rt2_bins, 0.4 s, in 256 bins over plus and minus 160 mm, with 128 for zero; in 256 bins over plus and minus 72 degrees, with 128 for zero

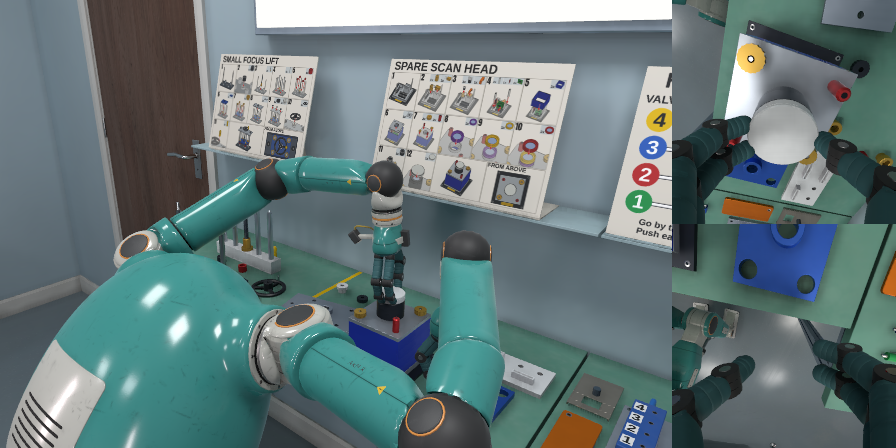R 266 -417 123, 1 0 -100, 26 -96 0, 48, tips 0 -33 145, 12 32 147, -12 32 146. L 399 -202 172, 4 -10 -99, 96 27 1, 49, tips 0 33 145, 12 -33 146, -12 -31 146. Base. Camera -379 -715 651, 71 61 -34, 65 -76 0

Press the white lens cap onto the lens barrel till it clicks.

0 128 128 128 128 128 128 158 128 128 128 128 128 128 128 128 128 128 129 129 128 128 128 141 128 152 135 128 108 132 128 109 132 128 128 128
